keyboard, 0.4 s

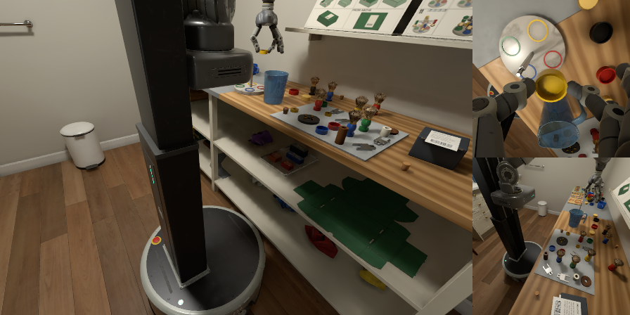R 157 148 1322, 0 100 0, 100 0 10, 41, tips 0 -34 175, 30 94 176, 0 30 178, -30 94 176. Base. Camera 1226, 2 55 84, 100 -3 0

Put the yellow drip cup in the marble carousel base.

> a40 f82 w47 x15
